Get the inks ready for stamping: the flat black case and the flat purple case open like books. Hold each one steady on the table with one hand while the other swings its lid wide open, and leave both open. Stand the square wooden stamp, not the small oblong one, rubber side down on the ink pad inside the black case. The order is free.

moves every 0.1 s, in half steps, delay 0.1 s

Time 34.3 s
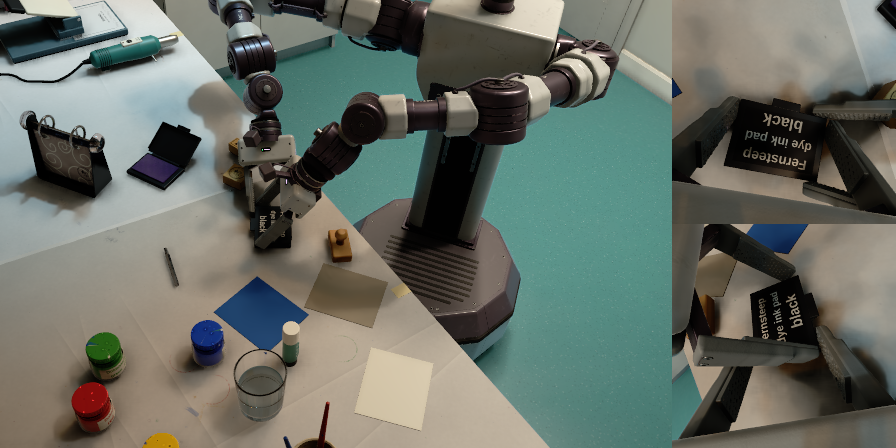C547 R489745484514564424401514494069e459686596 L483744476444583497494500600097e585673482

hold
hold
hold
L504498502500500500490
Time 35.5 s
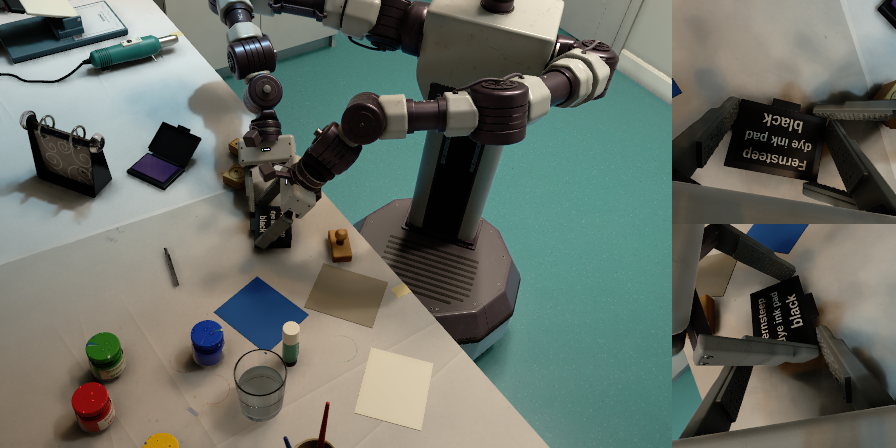C547 R489745484514564424401514494069e459686596 L483745476444583497494500600096e585673482

R504516502504500500500 L504488502
L505482503504500500500
R501516503 L505474503506500501500
L507468504
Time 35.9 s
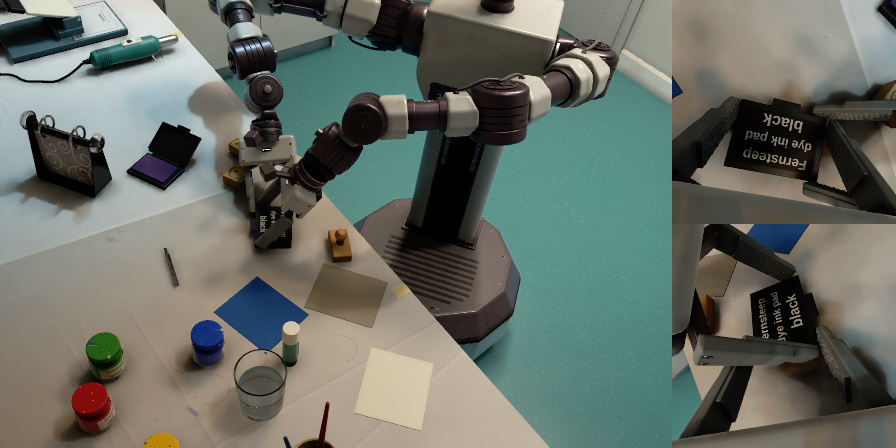C547 R489745484514564424401513493069e459686596 L483744476444583497494500600096e585673482

L509460504
R499514506502502501500 L514452507
R496516507499502502500 L521444508505502503500
R495518506496504503500 L530438508504502502500
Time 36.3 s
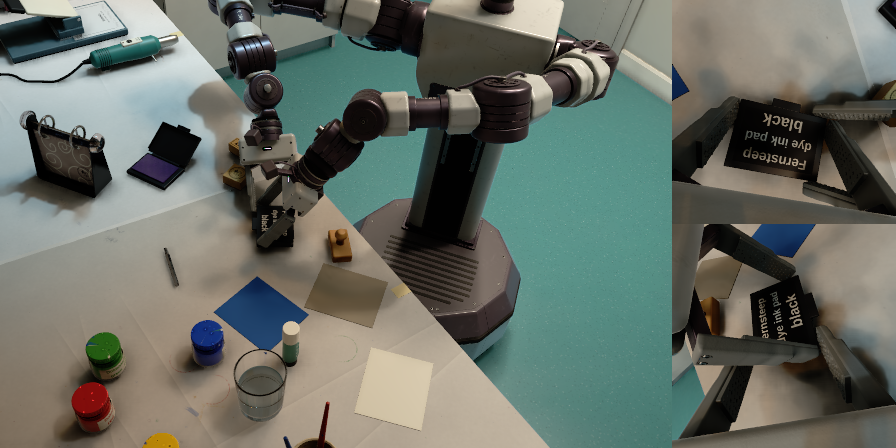C547 R490744484515562423401514492069e459687597 L484743476444583495493501600096e586671482

R490522506496506503500 L537440507
R494506499494504504490 L538460501
L523482503501500498500
hold
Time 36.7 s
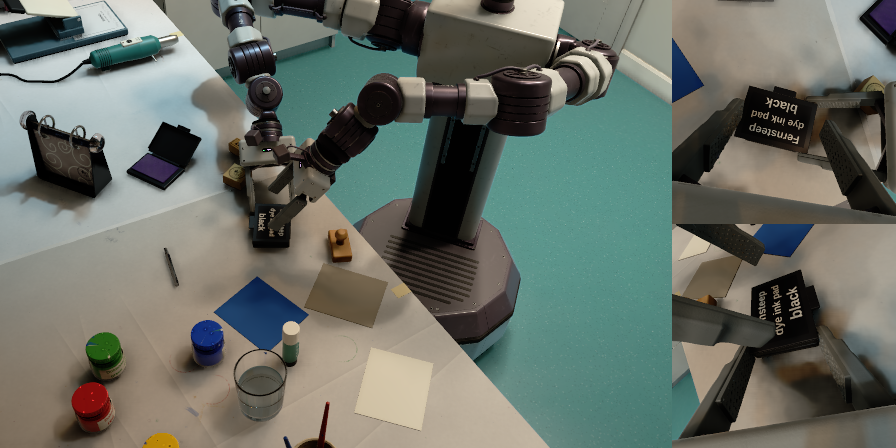C547 R489746485513559420401513493070e460690600 L489734477443582497494500600086e591665479

L506496501
hold
L503498499499500502503
L502498501499500502503
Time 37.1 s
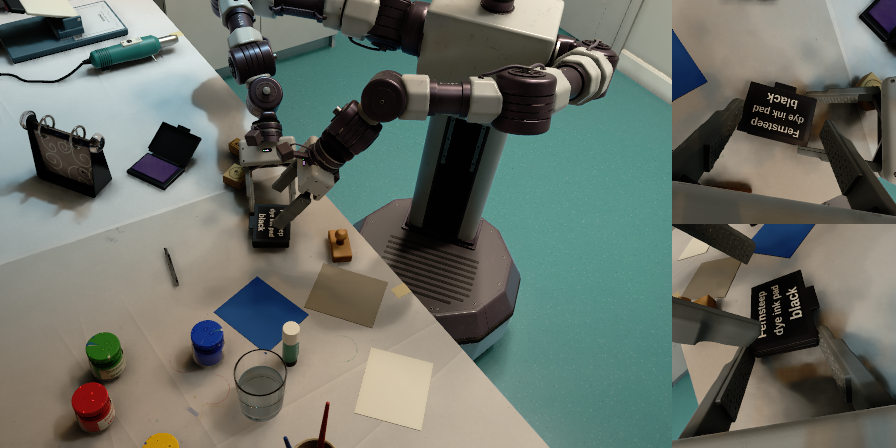C547 R489746484513559420401512493070e460690600 L491733476444583497494500600086e592664479

hold
hold
R502498501500500500512 L496502500499500502460
L487506500499502506460
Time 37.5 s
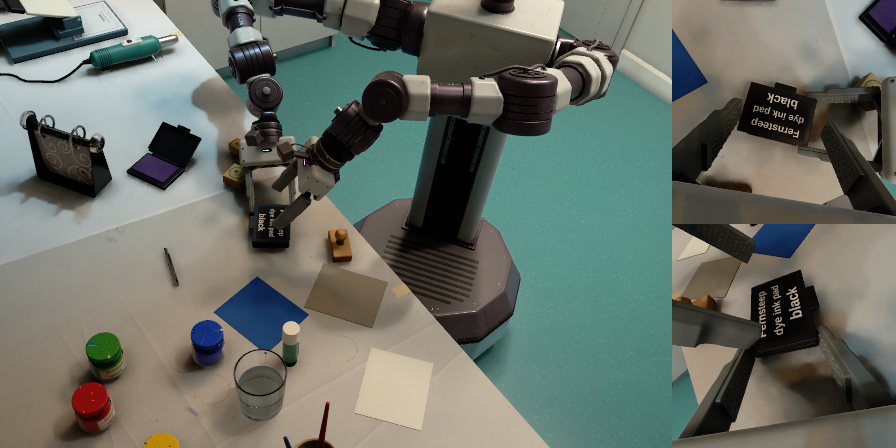C547 R489746484513559420401512493070e460690600 L491733477444582496494500600089e593665478

L476512499499502511462
L468514497500502513500
R500498500499504497500 L463518498499502515500
R498496499497506496500 L462516497499504515500
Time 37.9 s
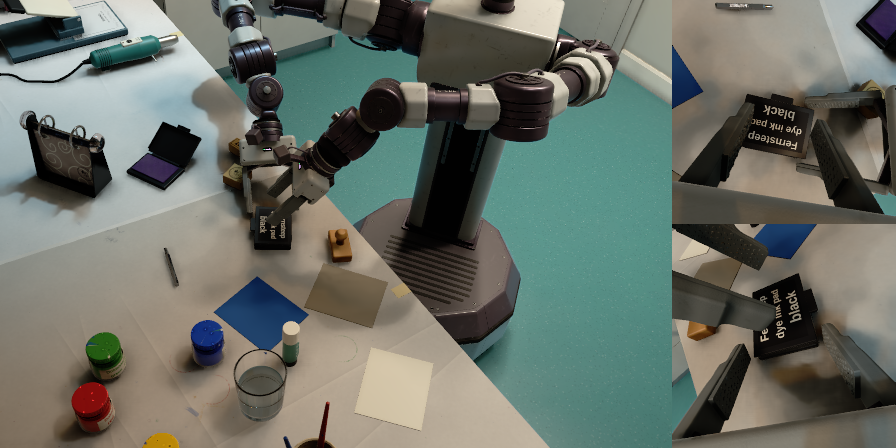C547 R489745485513559420401512493082e460690600 L487735476439579497495500600059e592668478

R499494497497508496500 L470514498499504515500
R501494498497506496500 L479508501499502511500
L491504500
L497500501
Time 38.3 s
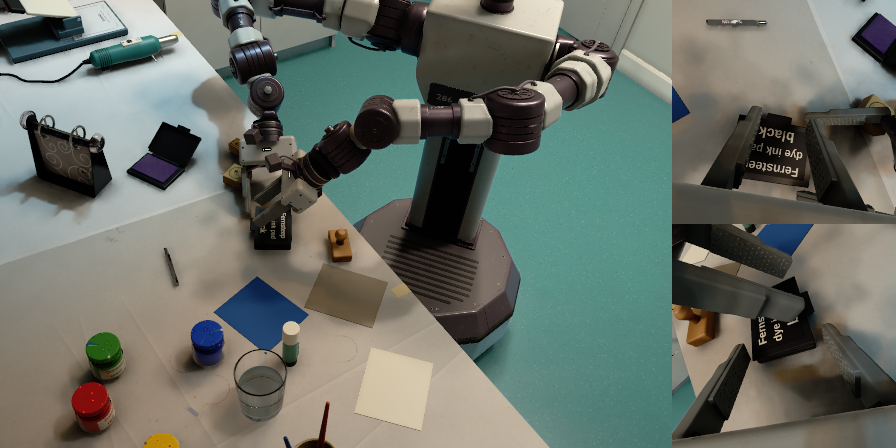C547 R489745484511557419401514496082e460691600 L480738476433574498497500600047e590674477

hold
hold
hold
L497506501
L491514500502498501500
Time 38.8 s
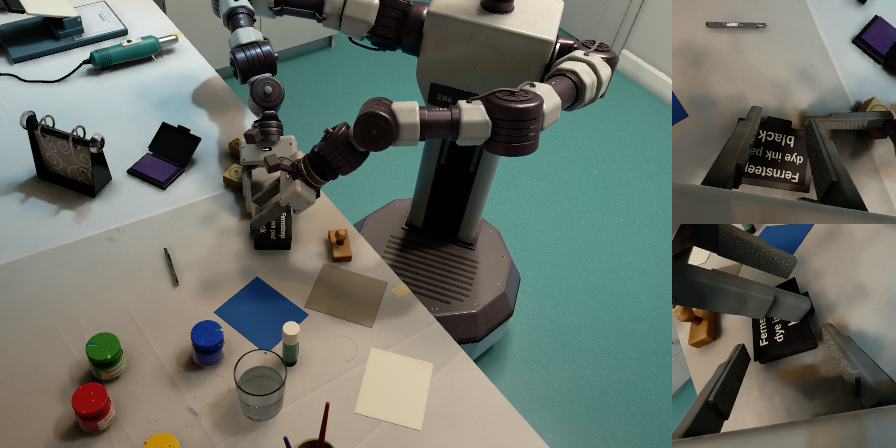C547 R489745484511557418401514497082e460691600 L479738475432573498497500600047e590674477

L485526499502496501500
L481530497
L485526499499498502500
L492518498499498502476
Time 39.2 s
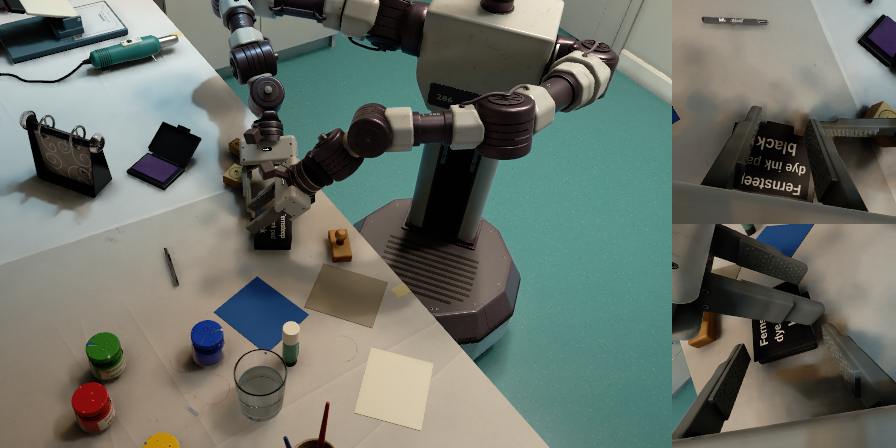C547 R489745484511557418401514497082e460691600 L477742475432573497495499600047e587678479

hold
R506496501499498502500
R504496500
R504498500499496502500
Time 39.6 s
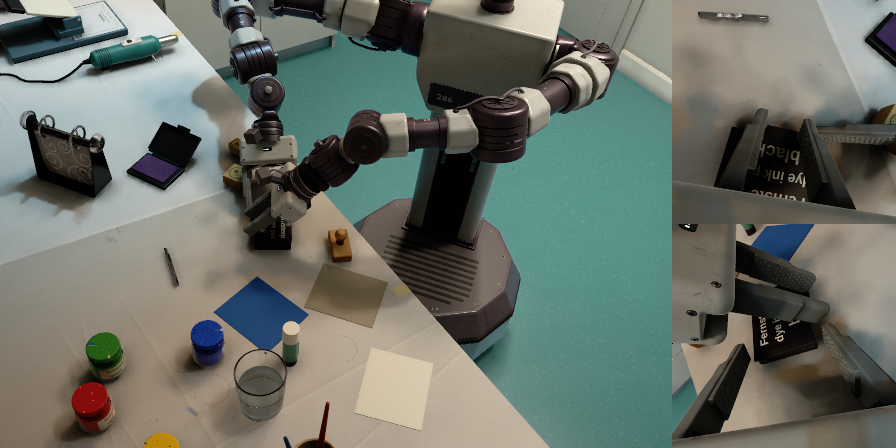C547 R489745484511557418401514497082e460691600 L475745475431573496494499600031e586680480

hold
hold
L503502504500500500490
R502498501500500500480
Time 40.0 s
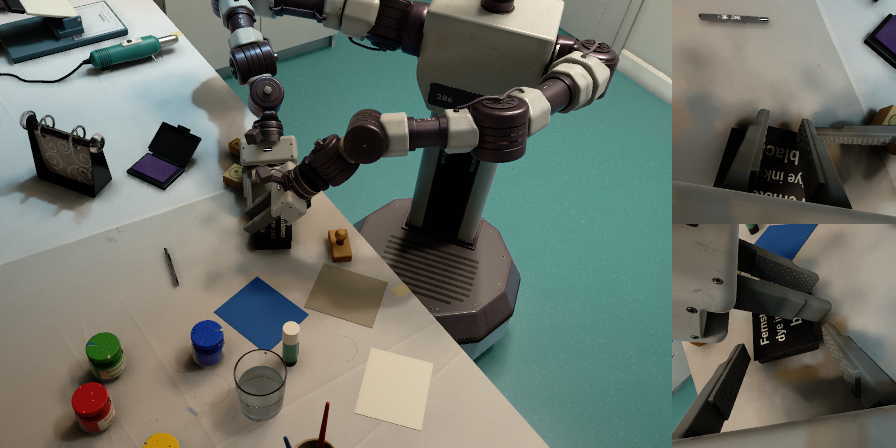C547 R489745484512557418401514495082e460691600 L475745475431573496494500600031e586680480

hold
hold
hold
hold
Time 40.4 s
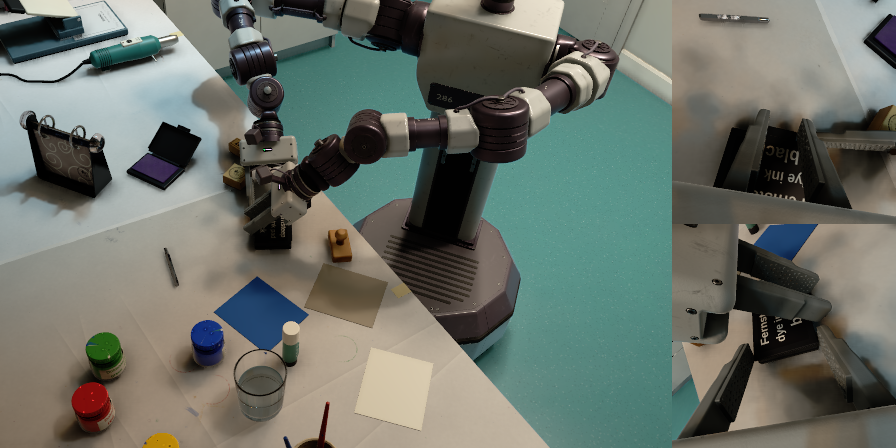C547 R489745484512557418401514495071e460691600 L475745475431572496494500600030e586680480

hold
hold
R502498501500500500490
hold
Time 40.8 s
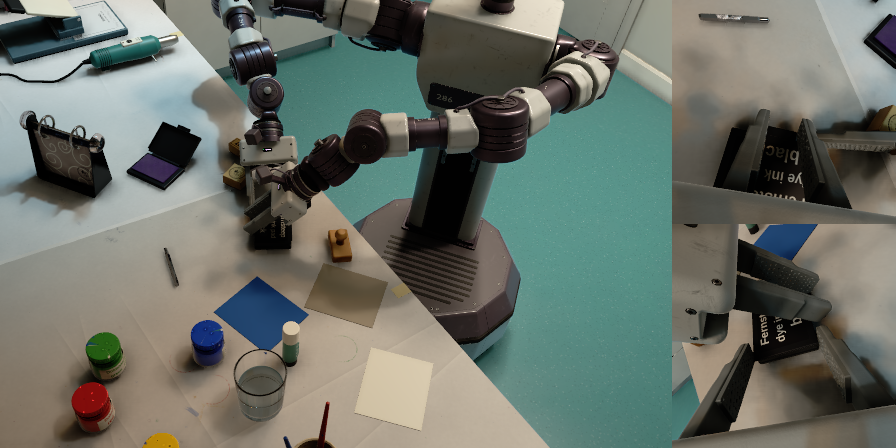C547 R489745484512557418401514495069e460691600 L475745475431572496494500600030e586680480

hold
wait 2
R502502501 L504500502
R502508501502500501500
R502510501 L504494502503500499500
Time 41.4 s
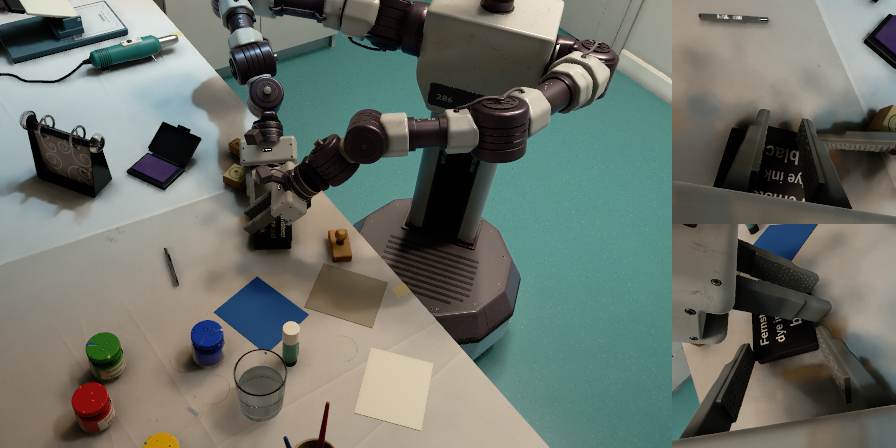C547 R489745484512557418401514495069e460690600 L475745475431572496494500600030e586680480

R502514501504500502500 L504490502
L505484503505502498500
R502512501 L506476505
R501510503 L509466504
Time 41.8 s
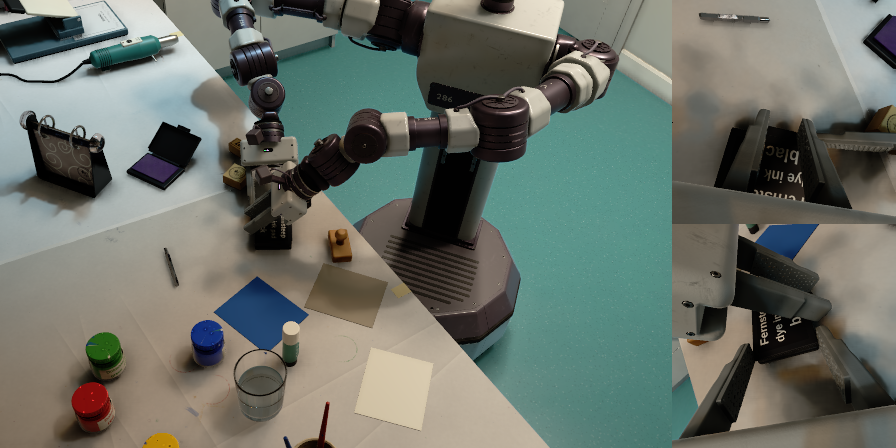C547 R489745484511556418401512495069e460690599 L475744475432573497494498600030e586680480

R501508503503500499500 L515458505503500499500
R501506503 L522454506502500496500
R501504503 L530450506501500494500
L542450505499500493500
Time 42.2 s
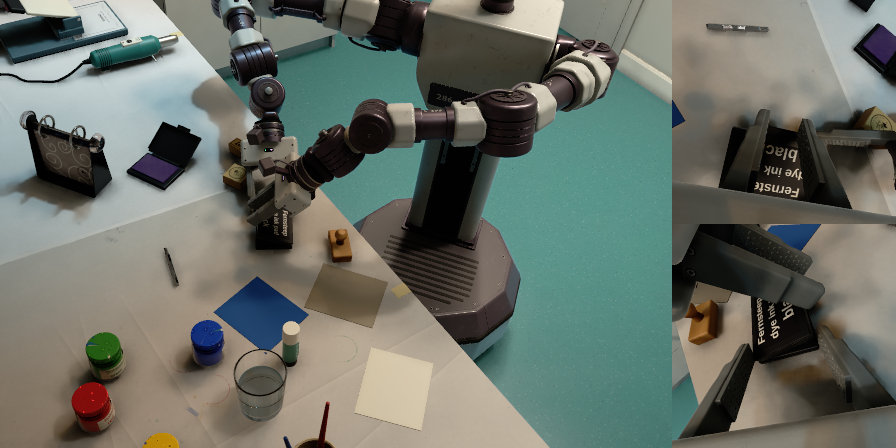C547 R490745484512556418401512494070e460690600 L477737475432573498494498600030e588676479

L549456504499500493500
L555464505497500492500
R499508502503502499490 L555472505497502492500
R500500500500502500503 L544480502499500493500
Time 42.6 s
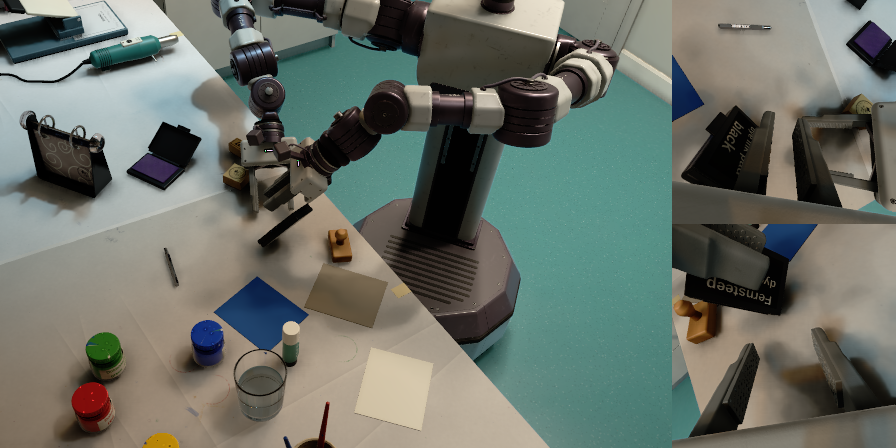C547 R489746484512557419401512494061e460690599 L487730476435576497494499600021e595667476

hold
hold
hold
R494490499 L513498502501496503500
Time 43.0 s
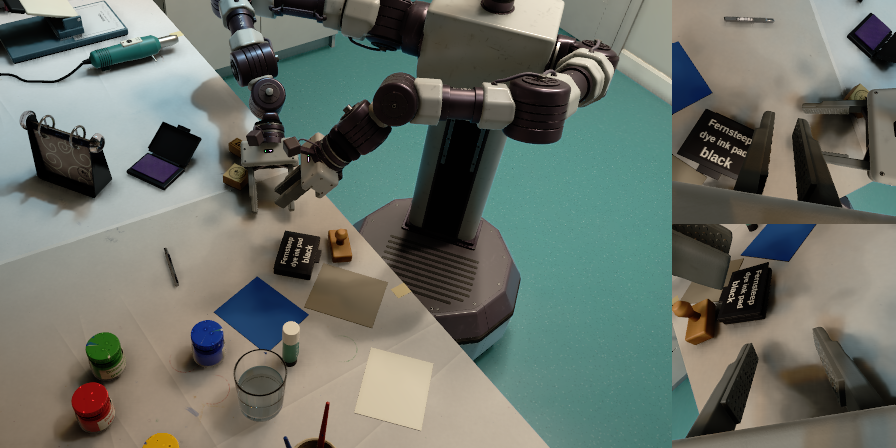C547 R489746484511557419401512495062e459690599 L490728476437577497494499600021e597665475

R485478499 L525494503499490506500
R466458497501498503500 L544492506499482511500
R450446493503494504500 L556490512500476513500
R430434488505490507500 L564496520502468519500
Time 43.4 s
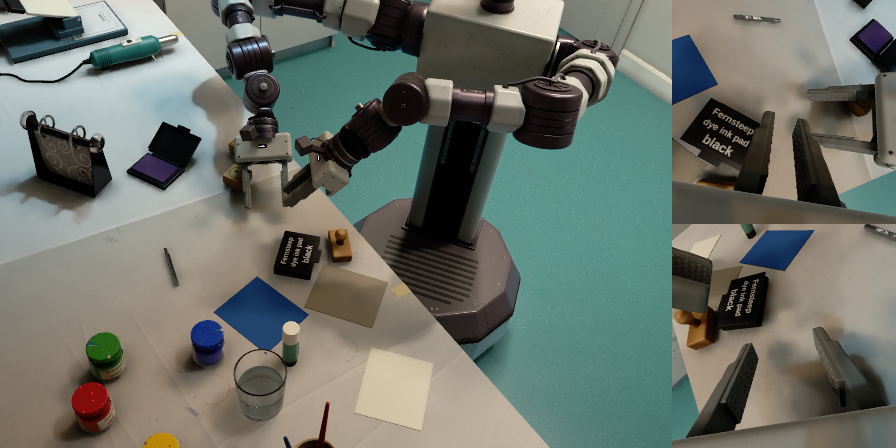C547 R485741483511558419401511494062e460690600 L495728476434574492487499599021e601665472

R421430483507486508540 L562500528503462521500
R420424481508484511540 L551510541501456525500
R427428480509484509540 L540514551501454525540
R445440484507486508500 L525520553501456525540
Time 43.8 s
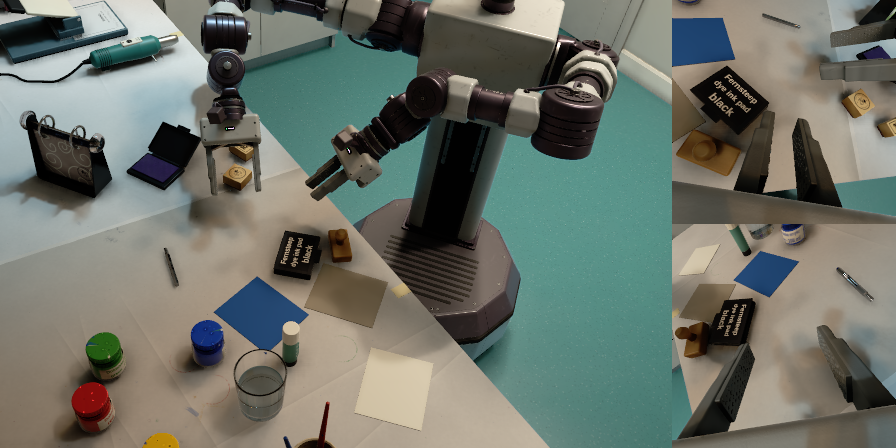C547 R471728480515562423401506485075e459686599 L505728482428565475462494593021e608666468

R463460489505492507500 L515518547500460522540
R483478494 L509516536501470516540
R495490497501500503500 L506510528501478512540
R502496501 L505504513499488506538
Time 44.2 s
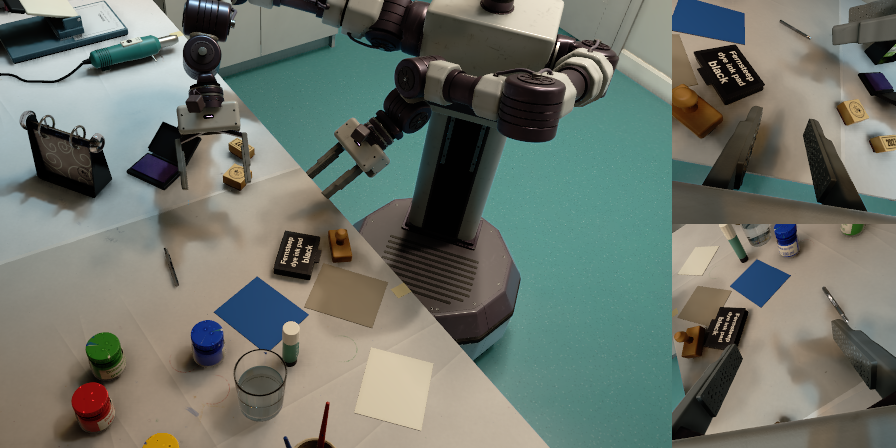C547 R464722478517565426402504481104e459678593 L508732490428555459444487582050e595665476

hold
hold
hold
hold
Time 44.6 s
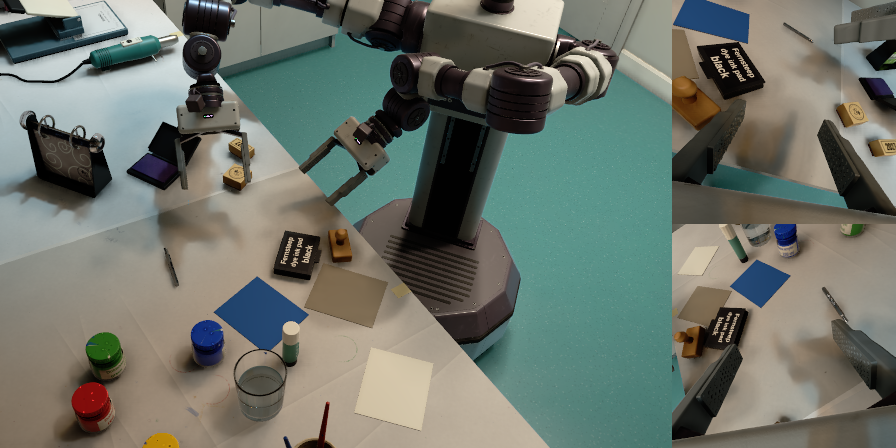C547 R464721478517565426402504481104e459677593 L508732491428554456441486580084e591665480

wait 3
R501498503
R499498506
R496496509499500502500
R492496512499502502500
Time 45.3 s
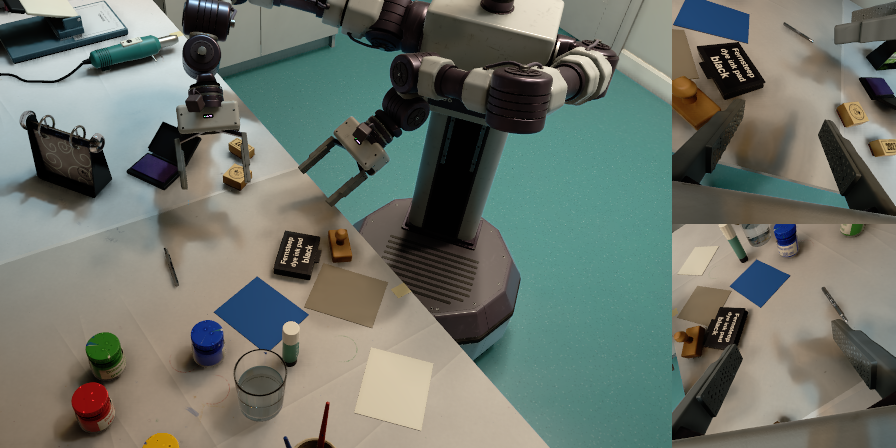C547 R463722478517565426402503481104e459678593 L508732491428554456441487580084e591665480

R488496514500502504500
R485496517500504504500e502500514
R484496519e502504514
R482498522498504504500e503508517
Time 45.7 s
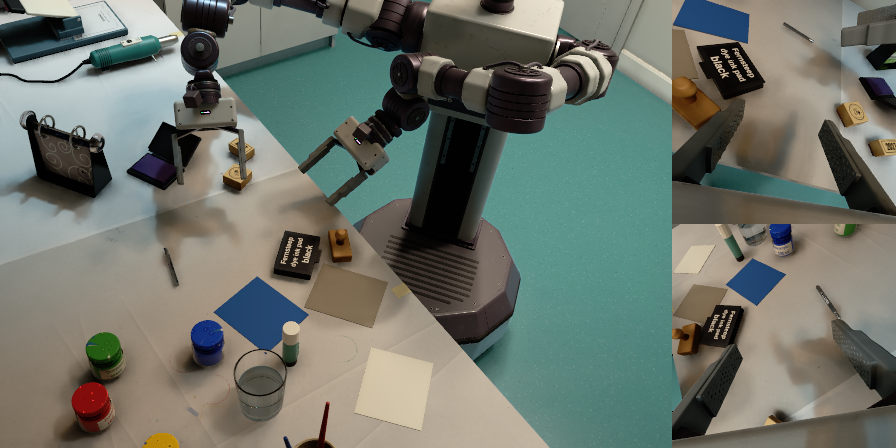C547 R461721480515565425402501482104e460679595 L508732491428554456441487580084e591665480

R484500523e502514519
R484500523498502504500e502512523
R487502522498502504500e503514517
R490504520498502504500e501522516
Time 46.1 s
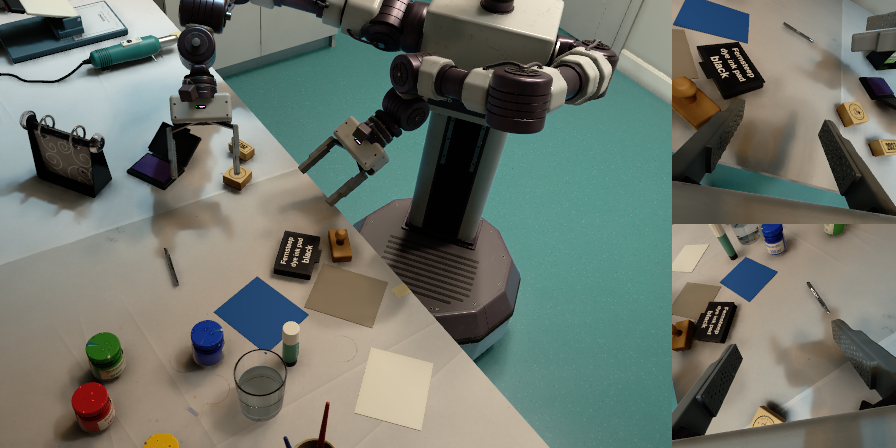C547 R457721484512564425401500484104e460681599 L508732491428554456441487580084e591665480

R496508518496500503500e502526514 Le501504498
R500508513e500526513
R504508511496496503500e502528505
R510510507e499528502 Le501502498
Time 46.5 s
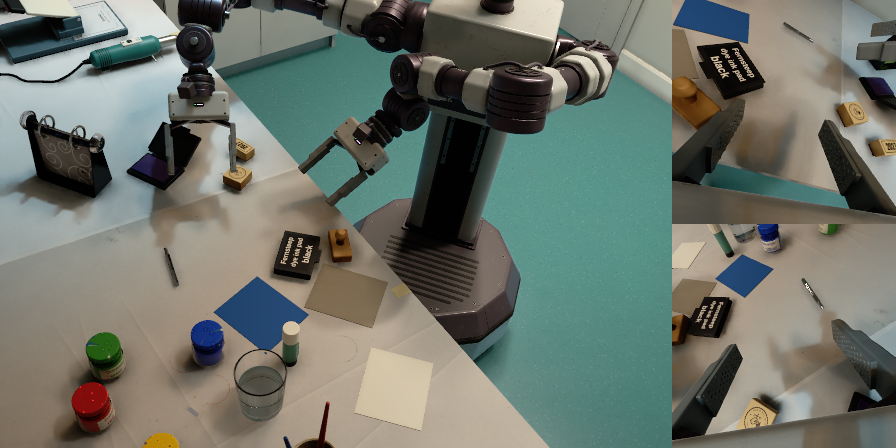C547 R456723487511563423401498484104e460686602 L508732491428554456441487580084e591665480

R517512502496494503500e499530497 Le501502498
R522510495496492503500e497528492 Le501502498
R529508487496488503500e496530485
R535506484496486504500e494530477
